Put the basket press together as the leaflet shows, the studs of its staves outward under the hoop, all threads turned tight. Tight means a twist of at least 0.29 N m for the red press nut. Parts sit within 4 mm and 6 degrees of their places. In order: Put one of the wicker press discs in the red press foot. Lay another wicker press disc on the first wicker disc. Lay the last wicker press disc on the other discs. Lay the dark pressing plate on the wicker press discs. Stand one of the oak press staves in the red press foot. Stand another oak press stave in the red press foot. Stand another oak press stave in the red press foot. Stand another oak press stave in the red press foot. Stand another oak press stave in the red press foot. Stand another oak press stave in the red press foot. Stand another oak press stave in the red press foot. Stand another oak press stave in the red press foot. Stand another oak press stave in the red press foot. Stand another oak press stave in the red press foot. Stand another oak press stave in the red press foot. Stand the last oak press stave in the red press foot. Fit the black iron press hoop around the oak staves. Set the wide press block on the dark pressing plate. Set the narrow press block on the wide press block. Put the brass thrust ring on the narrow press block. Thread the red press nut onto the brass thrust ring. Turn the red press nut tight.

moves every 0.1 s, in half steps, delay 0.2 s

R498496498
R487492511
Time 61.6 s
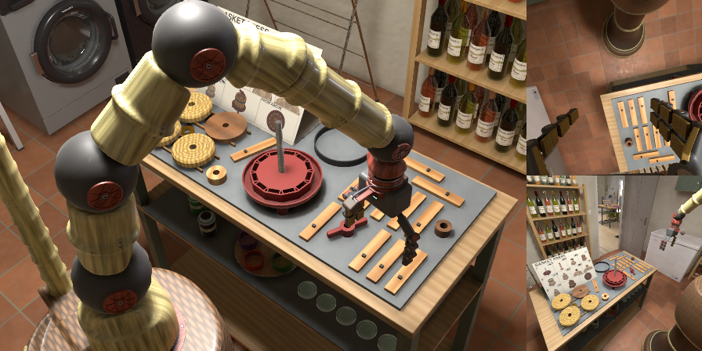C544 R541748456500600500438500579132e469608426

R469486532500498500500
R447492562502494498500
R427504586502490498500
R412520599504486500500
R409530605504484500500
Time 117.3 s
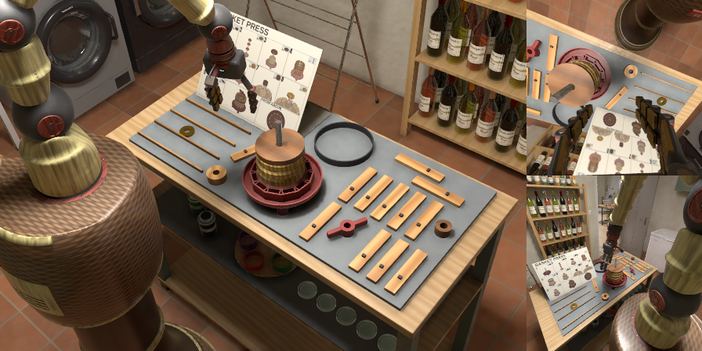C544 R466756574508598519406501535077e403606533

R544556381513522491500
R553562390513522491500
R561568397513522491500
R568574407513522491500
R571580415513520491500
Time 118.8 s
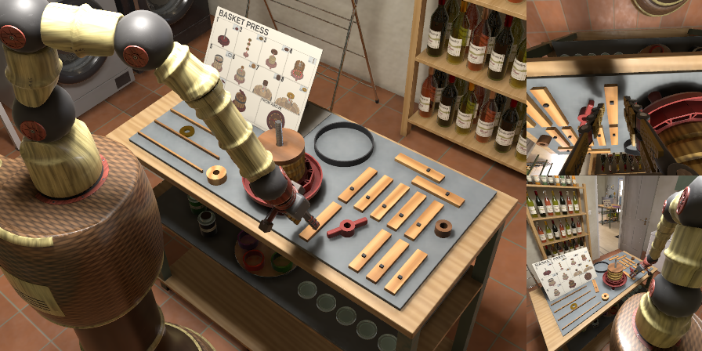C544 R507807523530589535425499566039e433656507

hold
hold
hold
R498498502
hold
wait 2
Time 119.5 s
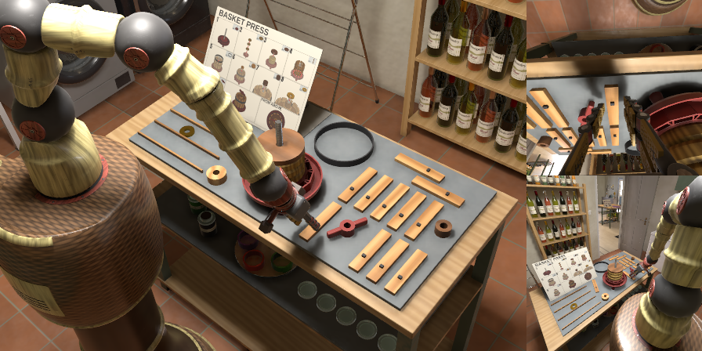C544 R507807524531588535425499567039e433657507

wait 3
R498512498
R500526496500500498500
R500534496
R500526498500500498481
R496514498
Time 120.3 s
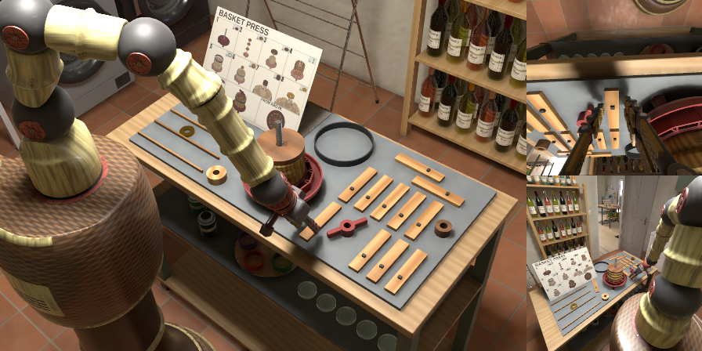C544 R508812523531588535425500566039e434661506

hold
R496502500
R498500498498500500500
hold
R500500498
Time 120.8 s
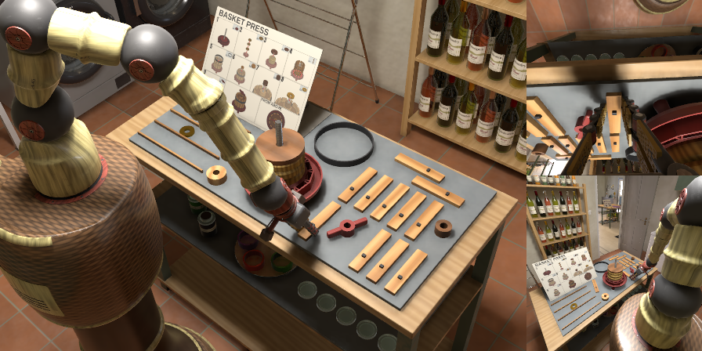C544 R508814523531588536425499566030e434663506

hold
hold
hold
R498470500
R498438494500496500500
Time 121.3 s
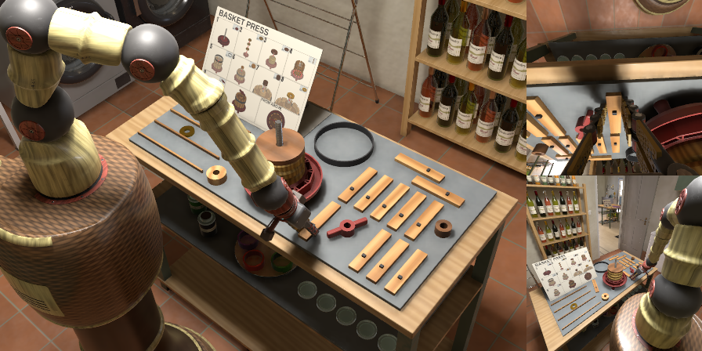C544 R508814523531588536425499566029e435663506

R490406473501480508500
R474396450505460518500
R457400442502444530500
R442414451495436540500
R432428474484434545500
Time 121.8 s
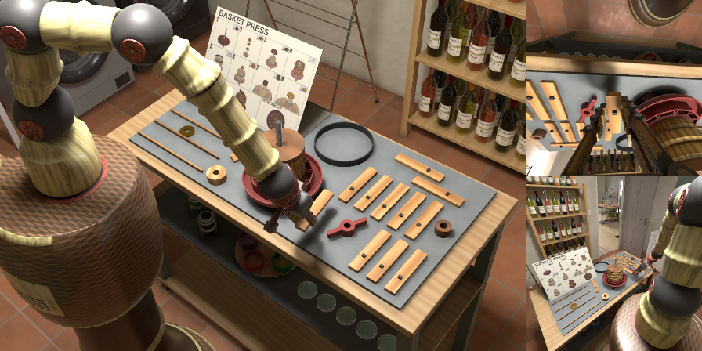C544 R504794516513590542412491547029e435647500

R430438498474434544500
R430448520465436539500
R435454535457438535500
R438458547450440526500
R439464555444442518500
